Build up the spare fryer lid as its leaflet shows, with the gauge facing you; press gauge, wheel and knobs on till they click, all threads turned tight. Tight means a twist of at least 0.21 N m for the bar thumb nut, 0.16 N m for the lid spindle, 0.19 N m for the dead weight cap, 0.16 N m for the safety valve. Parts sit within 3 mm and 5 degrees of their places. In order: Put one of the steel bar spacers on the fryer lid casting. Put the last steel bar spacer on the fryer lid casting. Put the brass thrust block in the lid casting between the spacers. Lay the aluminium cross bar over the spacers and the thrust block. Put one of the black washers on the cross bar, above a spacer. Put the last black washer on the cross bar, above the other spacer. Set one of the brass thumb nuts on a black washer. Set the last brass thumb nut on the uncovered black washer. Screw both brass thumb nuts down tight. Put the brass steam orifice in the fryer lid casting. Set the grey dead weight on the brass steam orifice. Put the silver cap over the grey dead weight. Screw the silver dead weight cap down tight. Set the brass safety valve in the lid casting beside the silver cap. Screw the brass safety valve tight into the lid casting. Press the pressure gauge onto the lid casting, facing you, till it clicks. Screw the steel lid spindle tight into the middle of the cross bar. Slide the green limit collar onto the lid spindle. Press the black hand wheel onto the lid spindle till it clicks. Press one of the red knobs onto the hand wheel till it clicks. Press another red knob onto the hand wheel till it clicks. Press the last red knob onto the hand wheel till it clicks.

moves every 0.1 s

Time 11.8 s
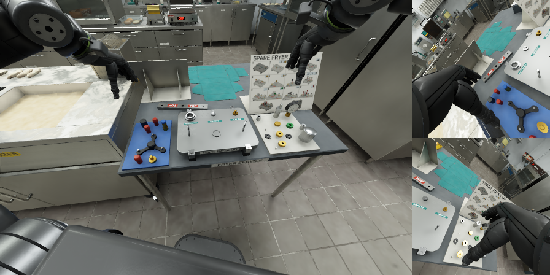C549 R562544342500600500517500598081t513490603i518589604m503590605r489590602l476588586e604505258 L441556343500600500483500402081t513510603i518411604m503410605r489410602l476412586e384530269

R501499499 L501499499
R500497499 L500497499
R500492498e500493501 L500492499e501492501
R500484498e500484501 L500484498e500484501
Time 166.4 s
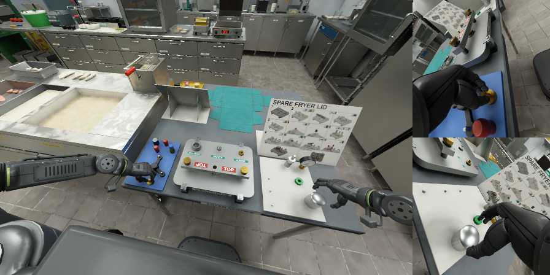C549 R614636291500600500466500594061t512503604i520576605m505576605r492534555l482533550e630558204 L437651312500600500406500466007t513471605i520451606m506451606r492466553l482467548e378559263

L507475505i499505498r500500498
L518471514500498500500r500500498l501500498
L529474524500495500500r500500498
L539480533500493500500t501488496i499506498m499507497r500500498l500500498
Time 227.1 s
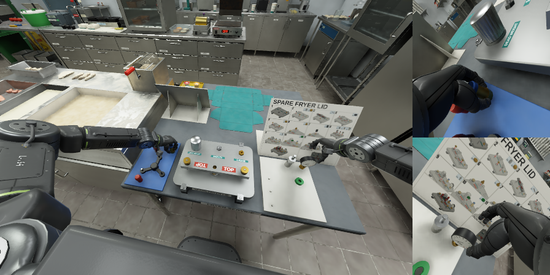C549 R623628333500600500516500599061t512503604i520576605m505576605r492533556l482533550e630558240 L455654355500600500436500423020t513476604i520444605m505444605r492466552l483467547e399565295

L500486499t502482494r500500498l500500498e499490501
L500473498t502481494r500500498
L500462498r500500498l500500498
L500457498r500500498
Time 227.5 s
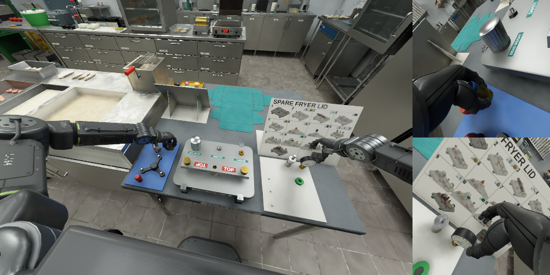C549 R623628333500600500516500599061t512503604i520576605m505576605r492533556l482533550e630558240 L455645355500600500436500423020t513476604i520444605m506444605r492467550l482467545e397560294

L500456498
L502457498
L509458498500499500500
L517461498500497500500r500499499l500499499e501485501
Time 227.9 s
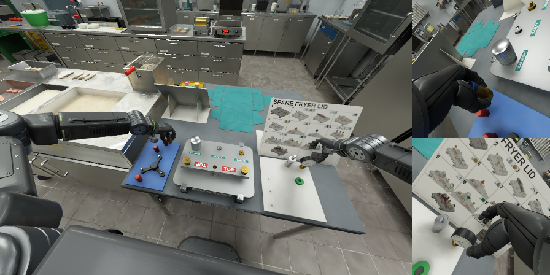C549 R623628333500600500516500599061t512503604i520576605m505576605r492533556l482533550e630558240 L457631355500600500436500423020t513476604i520444605m506444605r492467549l482467544e393554291

L527470498500491500500e508489509
L534481498500485500500
L543491498500481499500
L550496498500479499500r499499499l500499499
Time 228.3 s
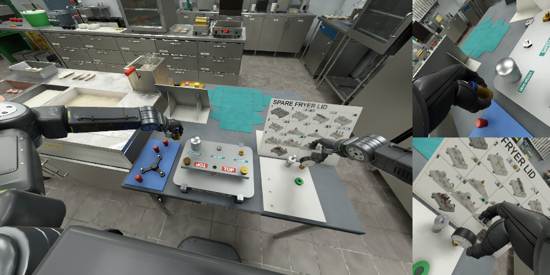C549 R623629333500600500516500599061t512503604i520576605m505576605r492533556l482533550e630558240 L467625355500600500448500414020t513476604i520444605m506444605r492466548l482466543e397553295

L555499497500479499500
L556499497501479500500e546506534
L556499497501479500500
L556499497501479500500
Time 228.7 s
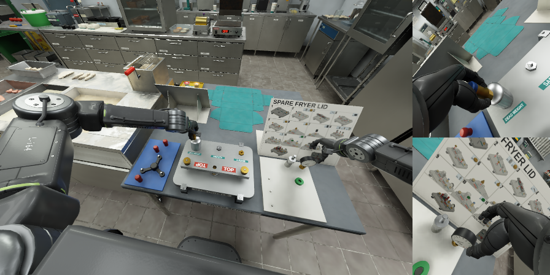C549 R623628333500600500516500599061t512503604i520576605m505576605r492533556l482533550e630558240 L489625354500600500475500403020t513476604i520444605m506444605r491465547l482465542e412555306

L556499497500478499500
L555499497500479499500e565508523
L551500497500479499500e564500518
L545503496500480500500e566490514
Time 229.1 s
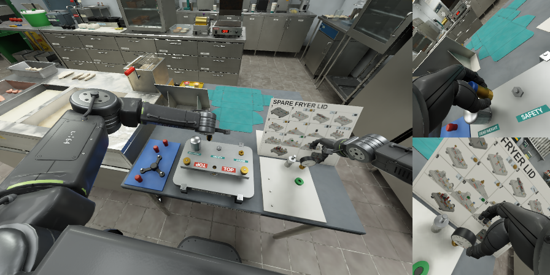C549 R623629333500600500516500599061t512503604i520576605m505576605r492533556l482533550e630558239 L507625354501600499500499400020t513476604i520444605m506444605r491465547l482465542e433558315

L538510497501483500500e561488509
L531518498501488500500t503481493m499510496r500499500e555494504
L520526499e539505501
L510529499e523513499
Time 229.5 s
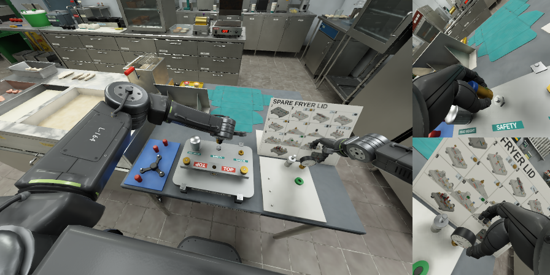C549 R622628333500600500516500599061t512503604i520576605m505576605r492533556l482533550e629557239 L518632353500600500514500401020t514476604i520444605m505444605r491464547l482465542e451555317

L503522499e511513499
L500511499
hold
hold
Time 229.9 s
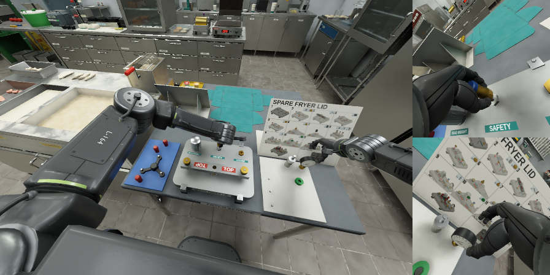C549 R622629333500600500516500599061t512503604i520576605m505576605r492533556l482533550e629558240 L519637353500600500514500401020t514476604i520444605m505444605r491464547l482465542e454558317

hold
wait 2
L497498499
hold
hold
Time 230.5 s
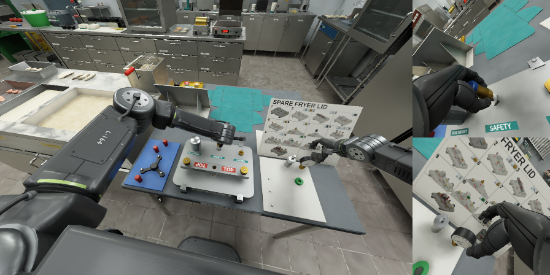C549 R622629333500600500516500599061t512503604i520576605m505576605r492533556l482533550e629558240 L518637353500600500514500401020t514476604i520444605m505444605r491464547l482465542e454558317

L498499499
hold
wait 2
L499499498501500500500
L499500497
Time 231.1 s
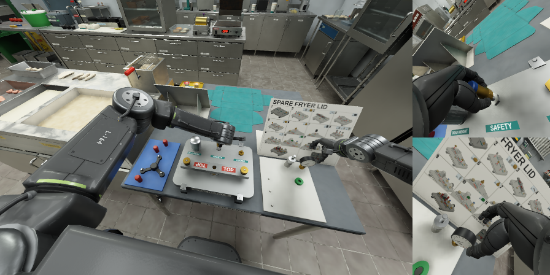C549 R622629333500600500516500599061t512503604i520576605m505576605r492533556l482533550e629558240 L518637353500600501514501401020t514476604i520444605m505444605r491464547l482465542e454558317

L499502497502500500500t501482494i498511497m500509496
L499504498
L499505499
L499506499
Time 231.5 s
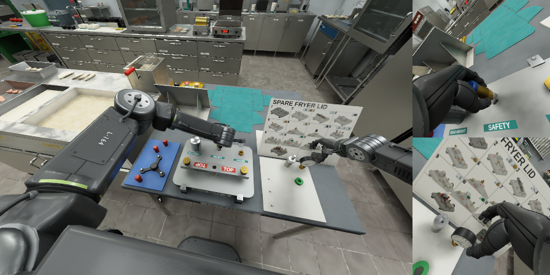C549 R622629333500600500516500599061t512503604i520576605m505576605r492533556l482533550e629558240 L518639353500600502514502401020t514476604i520444605m505444605r491464547l482465542e454559317

L499506499
L499506499
L499504499
hold
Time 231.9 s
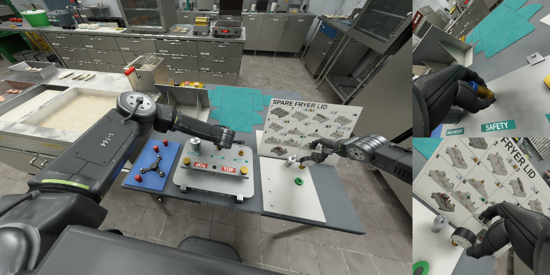C549 R622629333500600500516500599061t512503604i520576605m505576605r492533556l482533550e629558240 L518641353500600502514502401020t513476604i520444605m505444605r491464547l482465542e455561317

hold
L499501499
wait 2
L499499499499502500500t502472489i498516495m500513495l500500501
L500498499498507500500t503468485i498518493m500516493
L500498499498522500500t503467484i497519492m499517492e486492501
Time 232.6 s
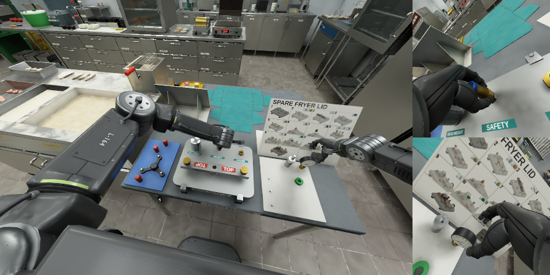C549 R622629333500600500516500599061t512503604i520576605m505576605r492533556l482533550e629558240 L518641353500600501509501400019t512476604i521445605m506444605r491464547l481465543e454561317

L500498499499538500500t504467484i497519493
L499498499500549500500m499517492e474487501
L499498499500553500500
L499498499500553500500e478490499
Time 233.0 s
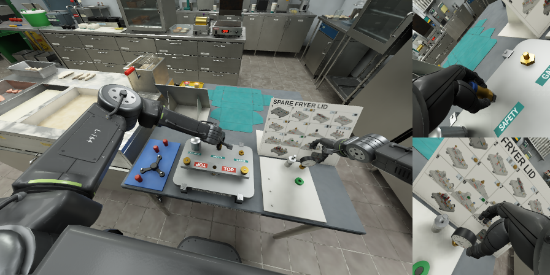C549 R623628333500600500516500599061t512503604i520576605m505576605r492533556l482533550e630558240 L519640353500600500454500411019t512476604i520445605m504445605r491464547l481465543e446556317

L499499499500550500500e484495499
L499498499500535499500
L499498499501518499500
hold
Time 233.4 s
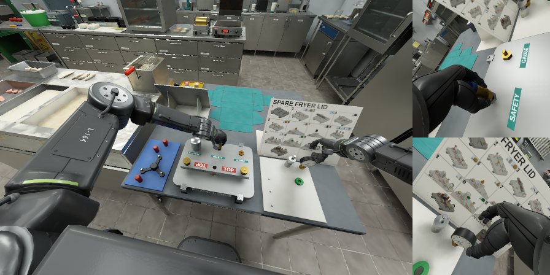C549 R623629333500600500516500599061t512503604i520576605m505576605r492533556l482533550e630558239 L518641353500600500424500435019t512476604i520445605m504445604r491464547l481465543e441555316

L500498499500501500500
hold
hold
hold
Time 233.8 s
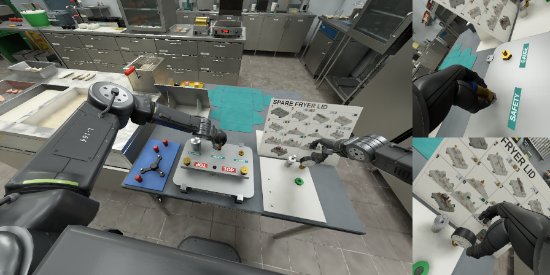C549 R623629333500600500516500599061t512503604i520576605m505576605r492533556l482533550e630558239 L518641353500600500423500436019t512476604i520445605m504446604r491464547l481465543e442555316

Lt504473489i498514495m501512495
Lt501490498i499505499m500504499
Lt500501500i500499500m500499500
L500496498t500501500i500499500m499499500
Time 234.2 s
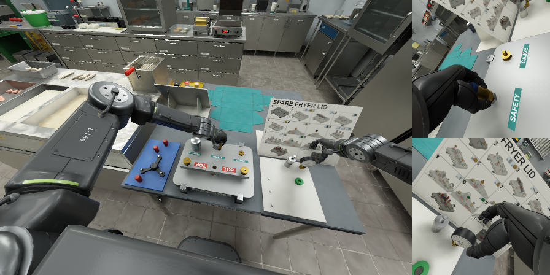C549 R623629333500600500516500599061t512503604i520576605m505576605r492533556l482533550e630558240 L518640353500600500423500436022t512479605i520444605m504444605r491464547l481465543e442555316

L499486498t500501500i500498500m500498500
L499477499500500501500t500501500i500497500m500498500e497484499
L500477501496500505500t500505499i500494500m500495499r500501501l500500501e507481500
L501486502491500511500t501506500i500494500m501494500r500501504e517489501
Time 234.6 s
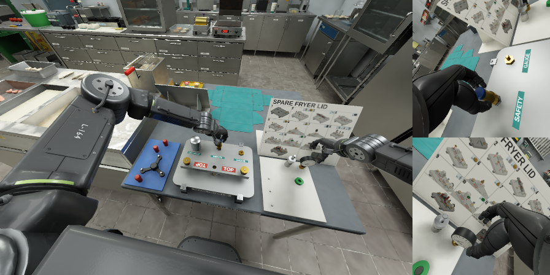C549 R623628333500600500516500599061t512503604i520576605m505576605r492533556l482533550e630558240 L519634353497600498424496436030t512482604i520439605m504440605r491465548l481465544e441550316

L503494502488500515500r500501503l501502503e527496502
L503498502487500516500r500501506l501501503e530503502
L503499502486500516500l501501504
L503499501487500515500
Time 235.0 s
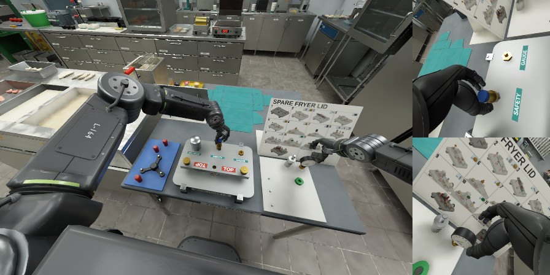C549 R622628333500600500516500599061t512503604i520576605m505576605r492533556l482533550e629558239 L519633354478596482427472438036t512486605i520436605m505437605r491466554l482467548e450549317

L503499500490500510500r500500502l500501502e521515500
L502499500l500500501
L501499500499500502500t500499500l500500501
hold
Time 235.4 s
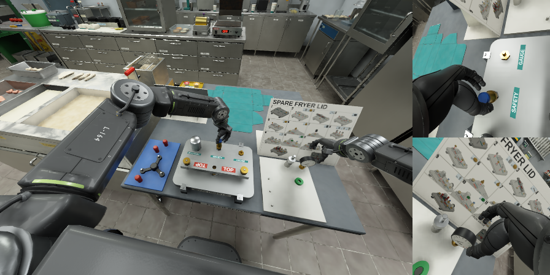C549 R622629333500600500516500599061t512503604i520576605m505576605r492533556l482533550e629558240 L520633354472593476429463440037t513486605i520436605m505437605r492466555l482467549e456553317

hold
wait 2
L499499500
L499499502
L500499504
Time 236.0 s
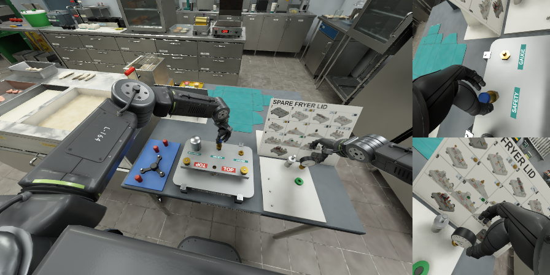C549 R622629333500600500516500599061t512503604i520576605m505576605r492533556l482533550e629558240 L520633354471593476429463440037t513486605i520436605m505437605r492466555l482467549e456553317

L501500505t500498499
L501500506t499497499
L501500507t499495499
L501499507t498492499
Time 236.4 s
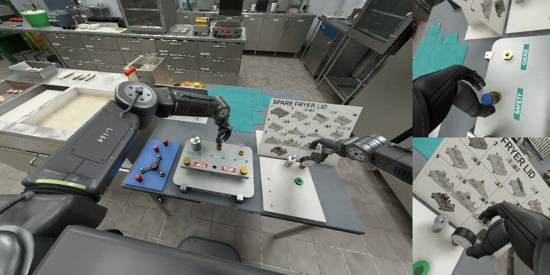C549 R622629333500600500516500599061t512503604i520576605m505576605r492533556l482533550e630558240 L521633357471593476429462440042t514491604i520436605m505437605r492466555l482467549e458555317

L503499507t498490499
L505499506t498487499
L507499505t499485499
L508499503t502484499
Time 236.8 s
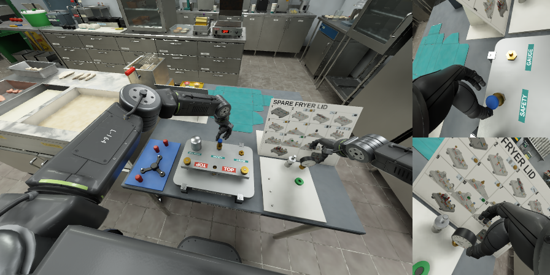C549 R623629333500600500516500599061t512503604i520576605m505576605r492533556l482533550e630558240 L522633359471593476429463440042t507491604i520436605m505437605r492466555l482467549e460556317

L508499500t505484499
L508499496t508487499
L506499493t508495500
L504499493t506500501
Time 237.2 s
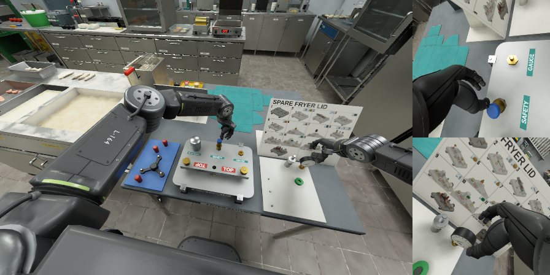C549 R622629333500600500516500599061t512503604i520576605m505576605r492533556l482533550e629558239 L524633358471593476429462440026t513475603i520436605m505437605r492466555l482467549e462557316

L501499493t501507501
L500500493t498509501
L498500492t498510501
L496500492t498512501
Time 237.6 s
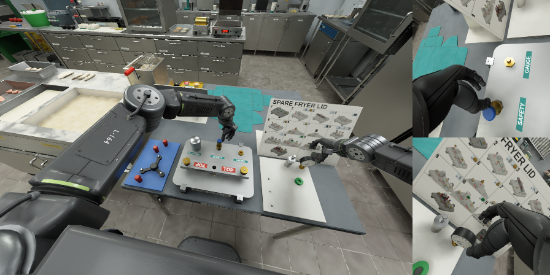C549 R622629333500600500516500599061t512503604i520576605m505576605r492533556l482533550e629558239 L525633357471593476429463440027t513476603i520436605m505437605r492466555l482467549e461556316

L493500492t499514501
L491500493t500516502
L490500495t499519502
L489500498t496519502
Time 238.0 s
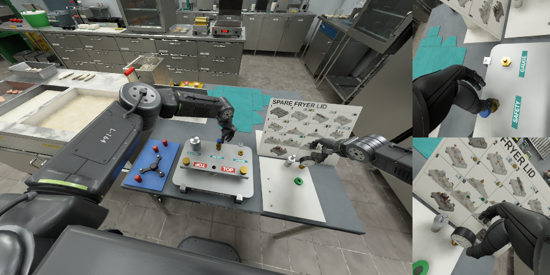C549 R622629333500600500516500599061t512503604i520576605m505576605r492533556l482533550e629558240 L524633355471593476429463440034t517483604i520436605m505437605r492466555l482467549e459555317

L489499501t494514500
L491499503t494506499
L494499503t498498500
L496500504t501491500
